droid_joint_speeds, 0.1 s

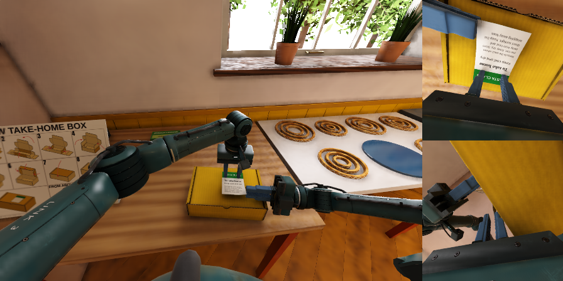R joints 55 72 -98 107 16 45 -32, 382 -165 102, 26 97 -2, -34 7 -94, 11. L joints 77 -13 -81 56 73 -92 56, 471 -132 88, 0 0 -100, 20 98 0, 35. Torso joints 375. Base. Head -7 37. Camera 115 -10 517, 79 -10 -60, -12 -99 0

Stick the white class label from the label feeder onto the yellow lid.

[0.10, 0.50, -0.02, 0.01, -0.20, 0.45, 0.27, 0.90, 0.21, 0.11, -0.12, 0.21, 0.27, -0.01, 0.13, 0.68, -0.013, 0.000, 0.000, 0.00, 0.00, 0.00]
